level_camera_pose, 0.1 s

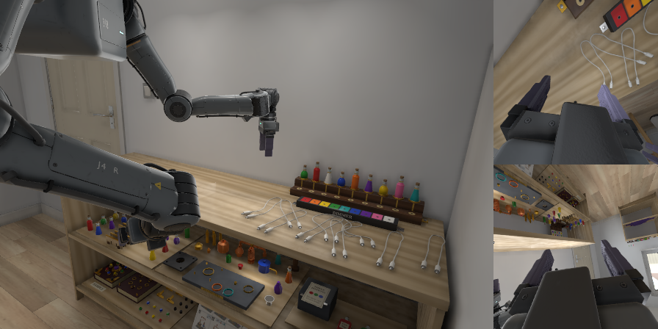R -229 361 631, -43 58 70, -85 0 -52, 94. L 85 273 1162, 0 100 0, 16 0 -99, 94. Base. Camera 479, 1 28 96, 100 -3 0
R443590408457558570415500448094 L521568540500600500516500401094 B500500500

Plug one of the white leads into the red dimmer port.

B512489538
